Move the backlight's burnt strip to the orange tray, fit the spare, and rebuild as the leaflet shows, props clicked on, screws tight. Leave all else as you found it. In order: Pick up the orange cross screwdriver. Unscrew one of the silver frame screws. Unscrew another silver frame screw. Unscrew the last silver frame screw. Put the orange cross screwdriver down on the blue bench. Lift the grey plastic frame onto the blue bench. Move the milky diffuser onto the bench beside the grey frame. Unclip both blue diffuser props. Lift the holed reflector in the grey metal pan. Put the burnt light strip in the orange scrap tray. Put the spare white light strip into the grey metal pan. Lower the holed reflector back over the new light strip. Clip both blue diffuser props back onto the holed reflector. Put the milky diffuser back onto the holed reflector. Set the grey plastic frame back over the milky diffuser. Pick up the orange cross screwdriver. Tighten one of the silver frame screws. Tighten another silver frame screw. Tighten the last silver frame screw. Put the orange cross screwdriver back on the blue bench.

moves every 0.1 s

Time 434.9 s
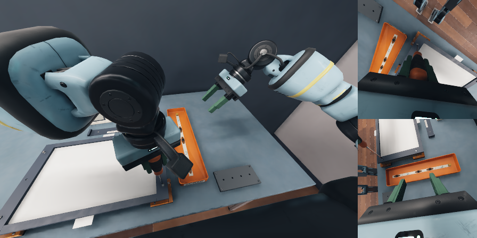C545 R529573341437577489483500599062e617551295 L488576283500600501418500443029e411522282 E490545

L499500499500446500500e499492497
L499500498500446499500
L500500498500444499500
L500499498500442500500
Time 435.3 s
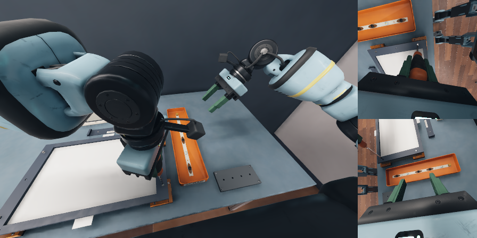C545 R529572340437577489483500599062e617551295 L488575282500600500477500403029e411517280 E490545

L500501498500441500500e503483494
L501500498501440500500
L501500498501440499500e503481492
L502501499500441499500
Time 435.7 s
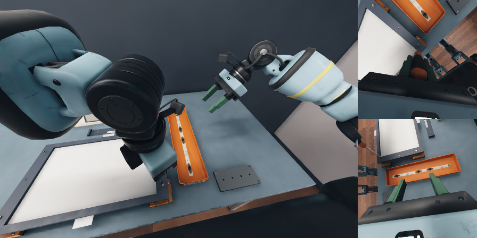C545 R529573341437577489483500599062e617551295 L488576282500600501562501421029e412510277 E490545

L502500499500441499500e505482492
L502500499500441499500
L502500500500441499500
L502500500500440500500e508479490
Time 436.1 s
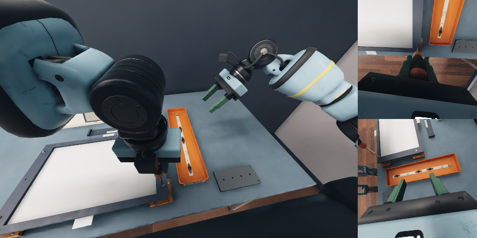C545 R529572340437577489483500599062e617551295 L489576281500600500600500510029e414503274 E490545

L502500501500440500500
L502500501501441500500
L501501501500441500500e511479488
L500502501500452499500
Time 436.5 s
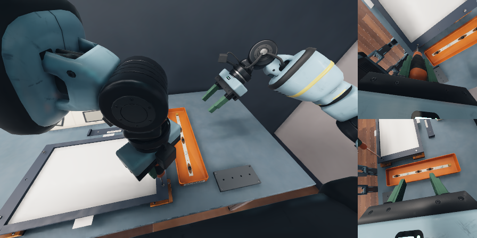C545 R529573341437577489483500599062e617551295 L489576282500600500556500583029e419494269 E490545

L500504501501475499500
L500505500
L500503500
hold
hold
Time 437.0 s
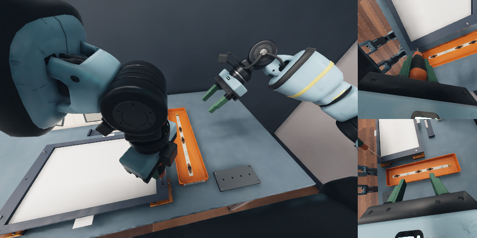C545 R529573341437577489483500599062e617551295 L489578282500600501545499589029e420492268 E490545

L499502499500525501500
L499502499500550501500e491518511
L498501499499560501500
L497501500499560500500e489521511
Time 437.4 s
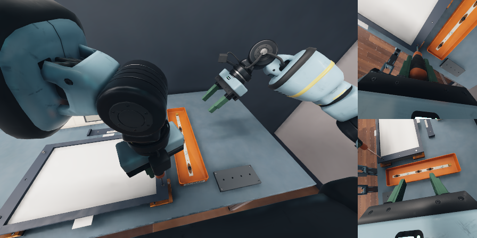C545 R529572340437577489483500599062e617551295 L489577281500600501592500540029e417497272 E490545

L497501500499560500500
L498501500500561501500
L498501500500560501500e494519509
L497501501500560501500
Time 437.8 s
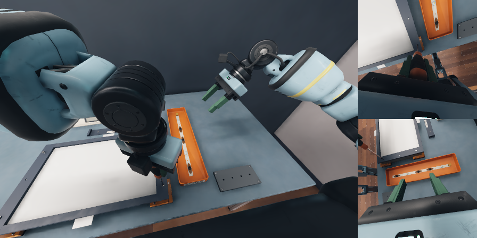C545 R529573340437577489483500599062e617551295 L488578281500600500588500453029e413506276 E490545

L497501501500560501500e496517507
L498501502500559501500
L498501502500559501500
L498501502500560501500e499516506
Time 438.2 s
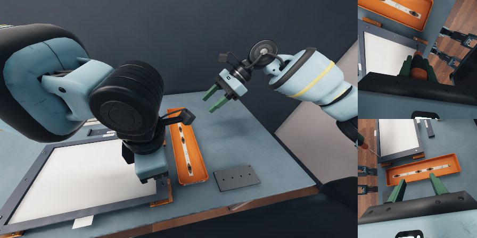C545 R529573341437577489483500599062e617551295 L488578282500600500518500402029e411514279 E490545

L499501502500560501500
L499501502500559501500e499514505
L500501502500559501500
L500501502500560501500
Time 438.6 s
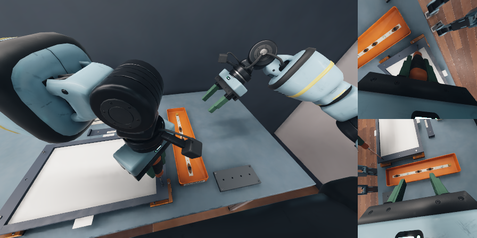C545 R529573341437577489483500599062e617551295 L488578283501600500434501424029e410521281 E490545

L501501502500560501500e503513505
L501501502500559501500
L501501501500559501500e503511504
L501501501500559501500
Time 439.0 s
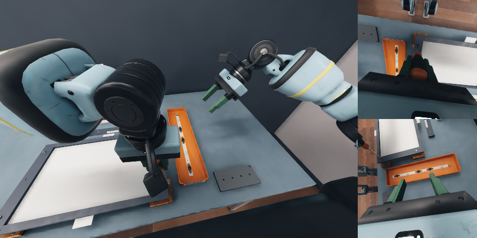C545 R529573341437577489483500599062e617551295 L488578283501600500400501504029e411527283 E490545

L501501500500560501500
L501500500501556501500e504508503
L500496500501535501500
L499492500500508501500
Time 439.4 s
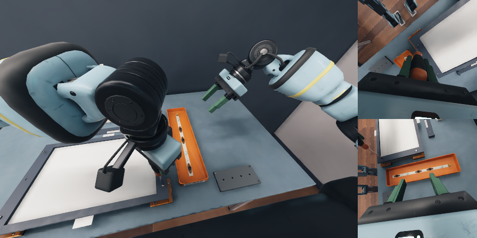C545 R529573341437577489483500599062e617551295 L489577283500600500422500563029e412530284 E490545

L499493500500477501500
L499496500501453500500
L499499500501442499500e496485495
L498500500500440499500
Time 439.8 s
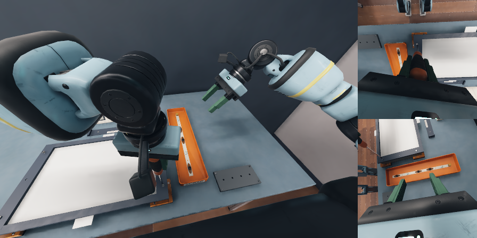C545 R529573341437577489483500599062e617551295 L488576283500600501400500498029e412526283 E490545

L498500499500441499500
L499500499500441500500e500485495
L499500499500441500500
L499500498500441499500
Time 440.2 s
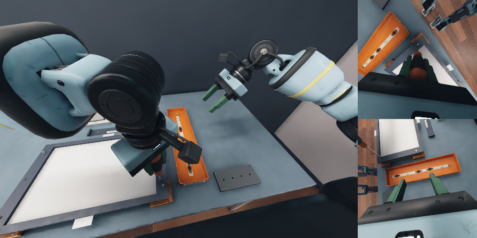C545 R529573340437577489483500599062e617551295 L488575283500600500430500429029e411519281 E490545

L499500498500441499500e499483493
L500500499500440500500
L501500498500440500500
L501500498500440500500e503484494
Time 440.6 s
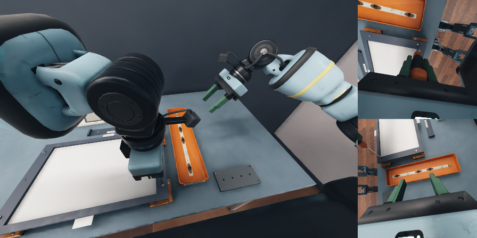C545 R529573340437577489483500599062e617551295 L488576282500600500523500403029e411513278 E490545

L501500498500441499500
L501500498501441499500e505482492
L501501499500441500500
L502500499500440500500e507480491
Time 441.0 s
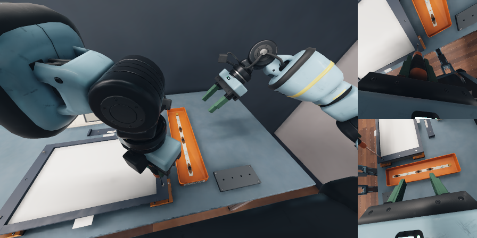C545 R529573341437577489483500599062e617551295 L488576281500600500585500447029e413506275 E490545

L502500500500440499500
L502500500501441499500e508479489
L502500500501441500500
L502500501500441500500e511479488
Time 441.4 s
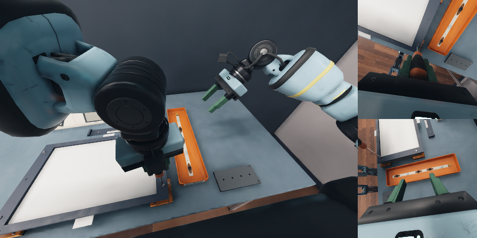C545 R529573341437577489483500599062e617551295 L489576281499600500590500543029e417497271 E490545

L502500501500440499500
L501500502501444499500
L500503501500466500500
L500506500500488500500
